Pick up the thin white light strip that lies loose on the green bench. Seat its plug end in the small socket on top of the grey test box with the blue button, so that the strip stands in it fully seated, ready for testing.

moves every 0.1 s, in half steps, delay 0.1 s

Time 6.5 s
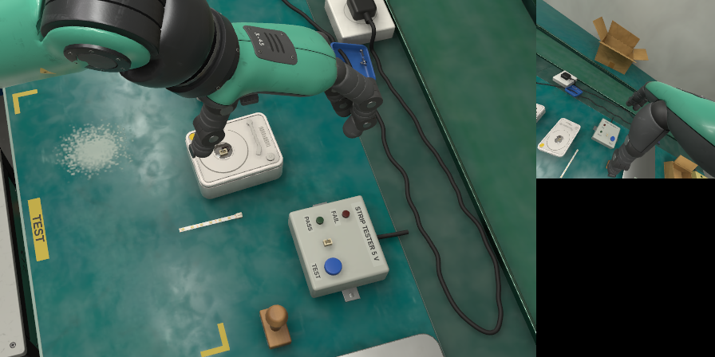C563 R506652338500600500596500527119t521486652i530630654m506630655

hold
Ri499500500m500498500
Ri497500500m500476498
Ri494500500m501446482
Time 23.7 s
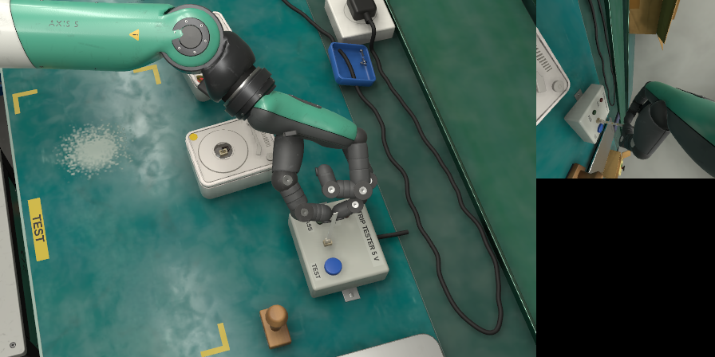C563 R525701335519551416598495519000t524547633i527567635m509555585

hold
hold
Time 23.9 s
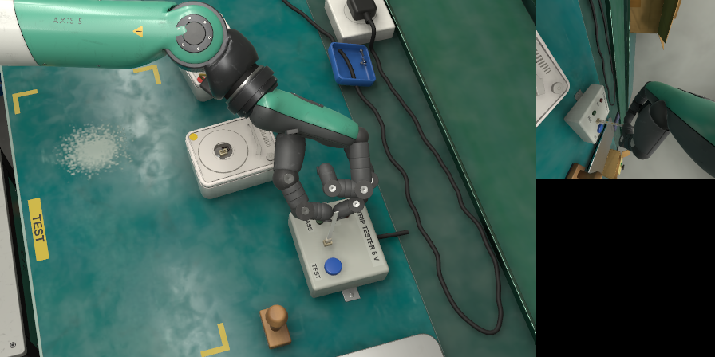C563 R525701336518550415598496518000t524547633i527567635m509555585

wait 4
R500502500
hold
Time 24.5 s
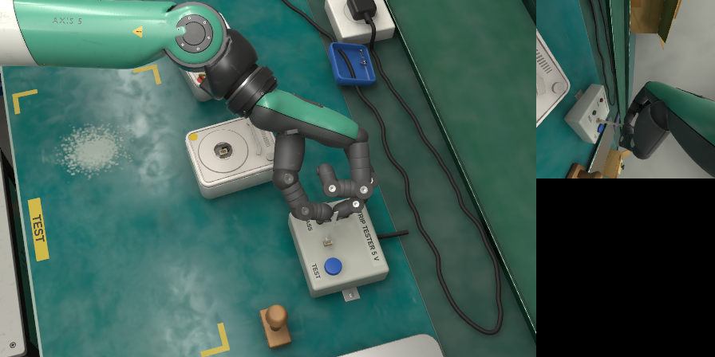C563 R525702336518550415598496518000t524547633i527567635m509555585

R500502500
hold
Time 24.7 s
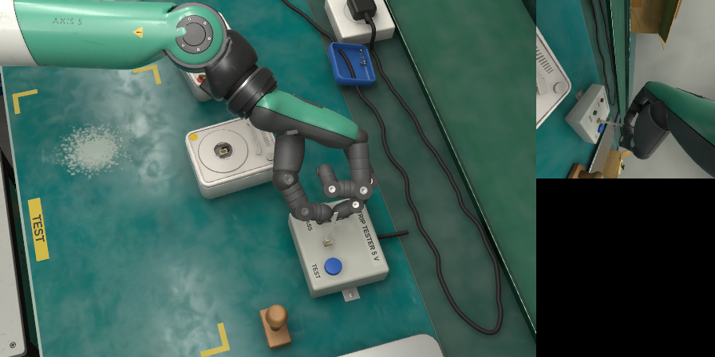C563 R525702336518550415598496518000t524547633i527567635m509555585

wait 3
R500500500t500501499i500499499
R500502500t500499500i500499500
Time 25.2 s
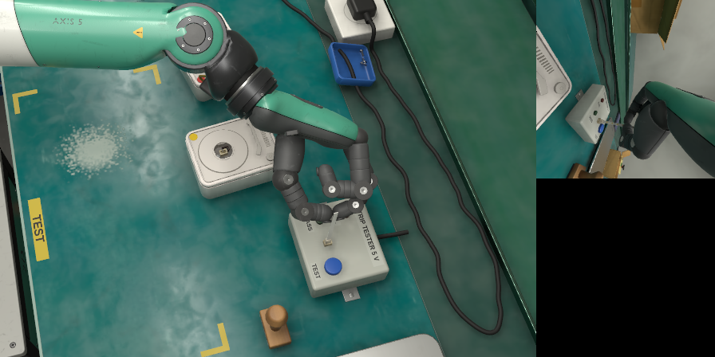C563 R525702336518550415598496518000t524547633i527567635m509555585

Ri500501500
R500498500t500498500i500502500
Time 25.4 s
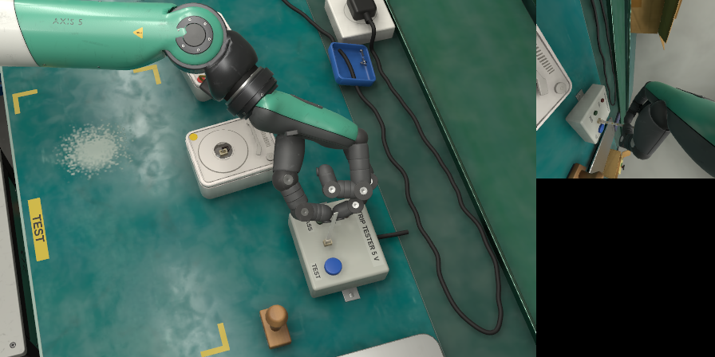C563 R525702336518550415598496518000t524547633i527567635m509555585

R500488500t500497500i499505500m500500501
R500480500t500494500i499508500m500500504
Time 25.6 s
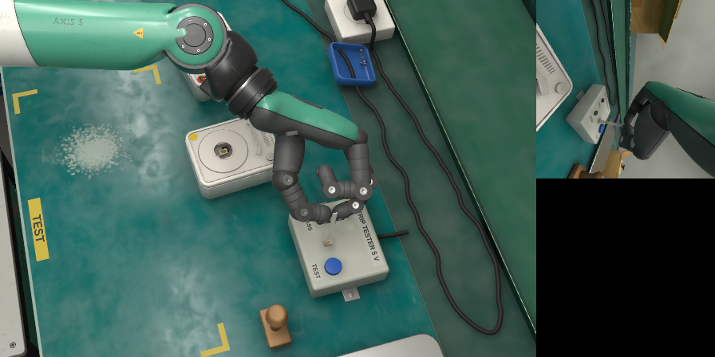C563 R525702336518550415598496519000t524546633i527568635m509555585

R500474500500498500500m500499506
R498472500500492500500t500497500
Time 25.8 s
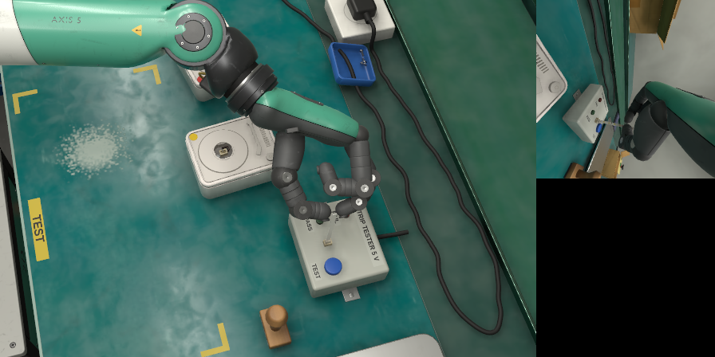C563 R525700336518550415598496519000t524544633i527572635m509555586

R496474497500482502500m499500504
R495480493498474502500
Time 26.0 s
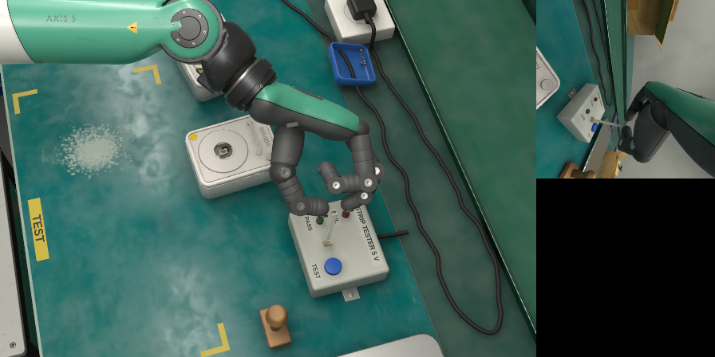C563 R525696336522550416597496523004t524541633i527576635m509554591

R494486491498468502500
R492490488500464502500m500500501
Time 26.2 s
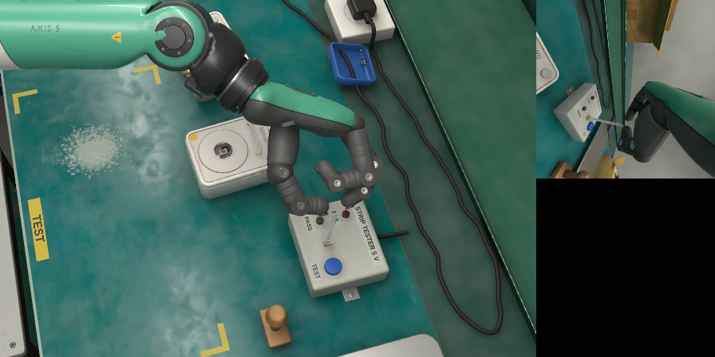C563 R525695335528550418595497531004t524540633i526576635m508554592

R493492486500462500500
R491496484498464500500
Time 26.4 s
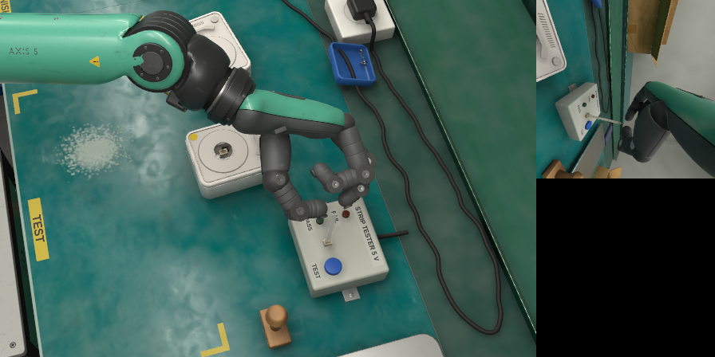C563 R525693334541550424589498547004t524540633i527576635m508554593

R489500482498464502500
R489502482500466502500
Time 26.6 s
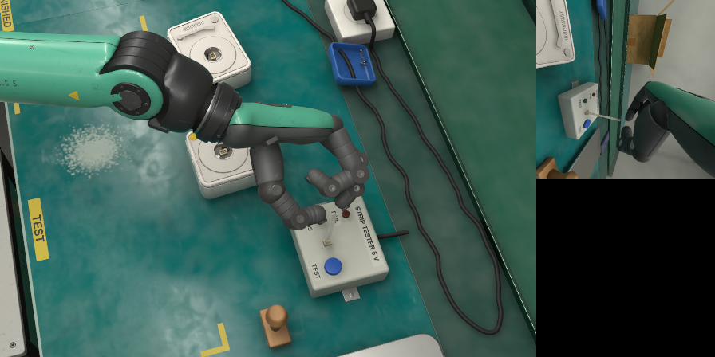C563 R524693333549549428583498555004t524540633i527576635m508554593

R493502482500472500500
R496504487500480500500
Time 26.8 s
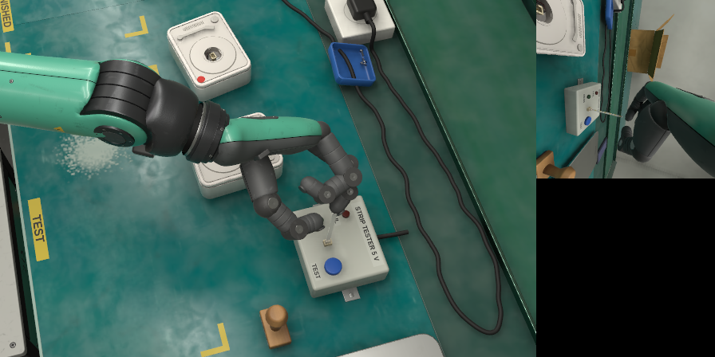C563 R523693331558549435575499566004t524541633i527576635m508554593

R497504493500490500500
R498502498500496502500
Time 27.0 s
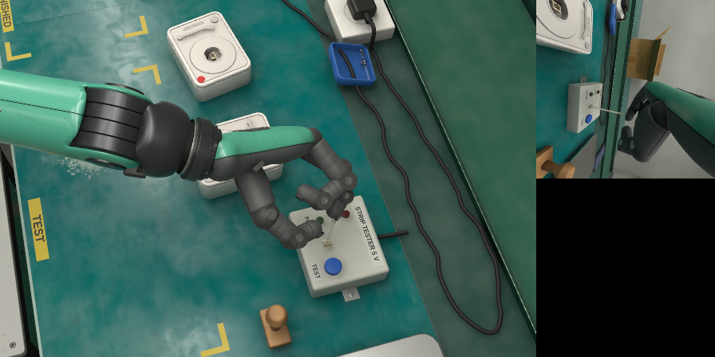C563 R523693330563549440569499572004t524540633i527576635m508554593

R500500500
R502498500500500500500
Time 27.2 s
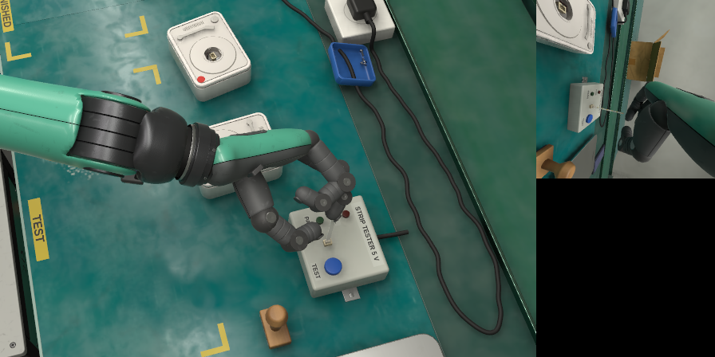C563 R523694330563549441569499573004t524541633i527576635m508554593

R500500500
R500504500
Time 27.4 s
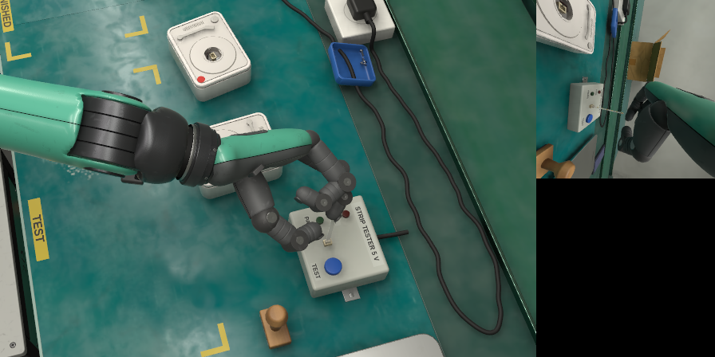C563 R523693330563549441569499573004t524541633i527576635m508554593

R500508500
R498510500
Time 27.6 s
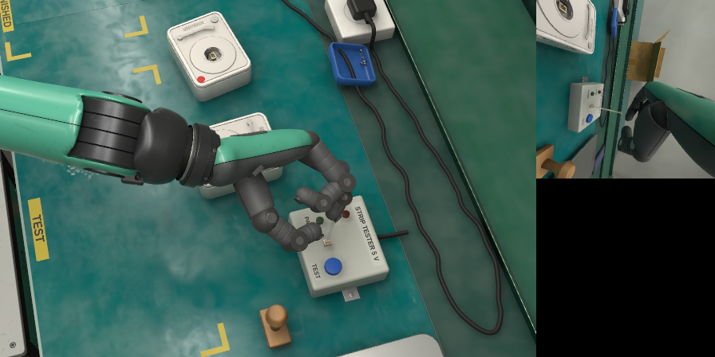C563 R523694330563549441569499573004t524541633i527576635m508554593

R498514498
R496516497
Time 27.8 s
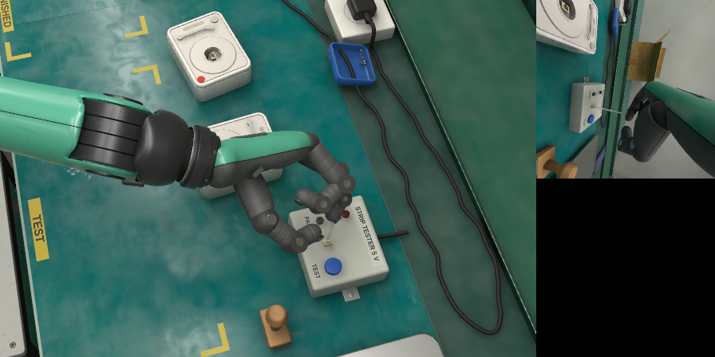C563 R523695330564549440569499573004t524540633i526576635m508554593

R496520497
hold
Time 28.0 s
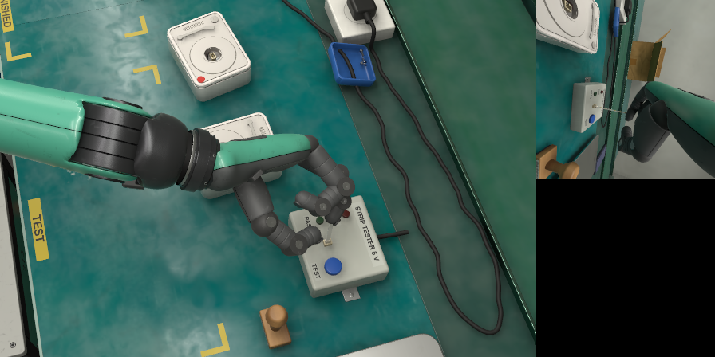C563 R523696329564549441569499573004t524540633i526576635m508554593

R498516500
hold
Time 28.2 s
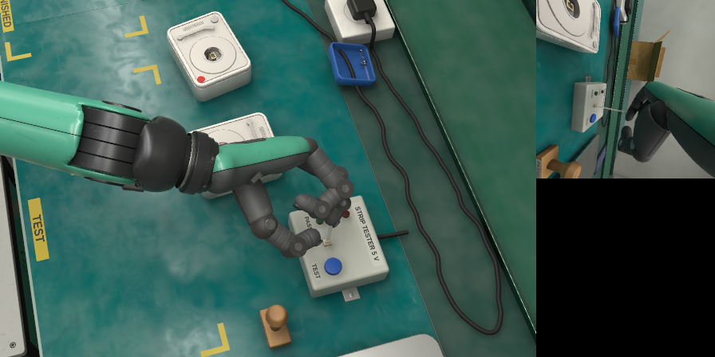C563 R523696329564549441569498573004t524541633i526576635m508554593

R496516501
hold
hold
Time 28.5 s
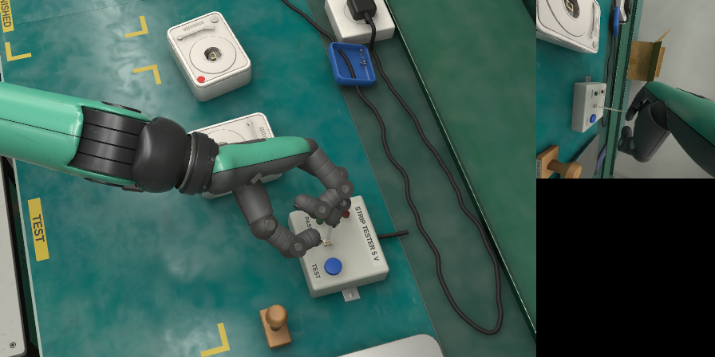C563 R523696329564549441569498573004t524540633i526576635m508554593

R500508502
R499500504
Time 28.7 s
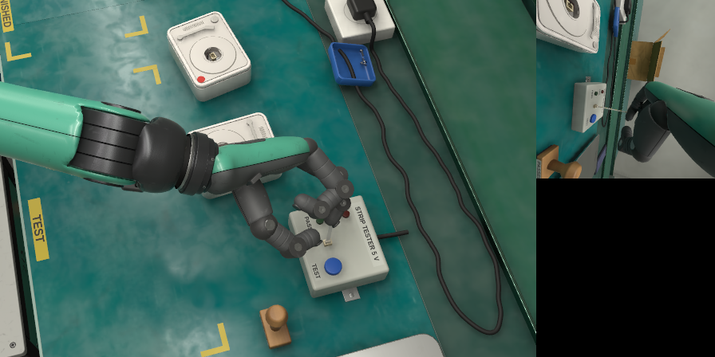C563 R523696329564549441569498573004t524540633i526576635m508554593

R501494504
R501490504
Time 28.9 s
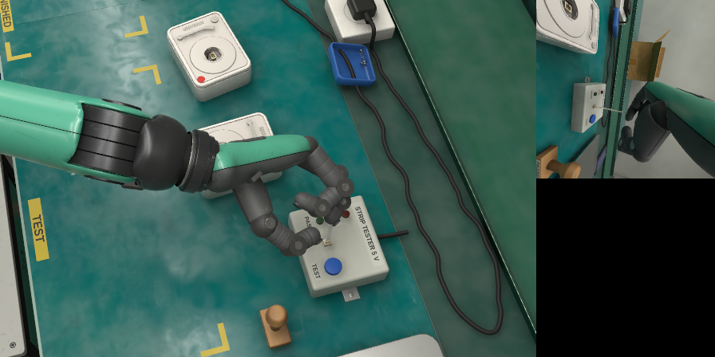C563 R523696329564550441569498573004t524540633i526576635m508554593

R502486502
R500484502
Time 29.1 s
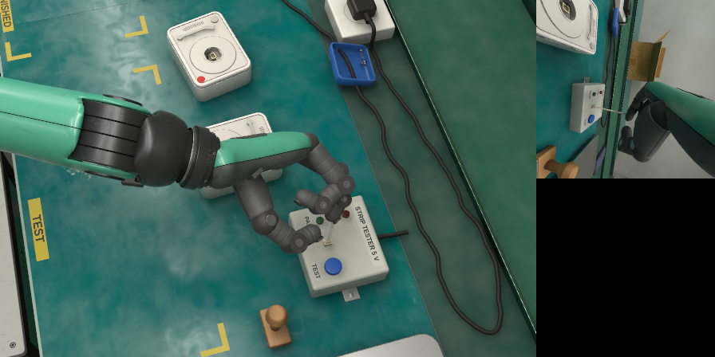C563 R523694330563550441569499573004t524540633i526576635m508554593

R500488500
hold
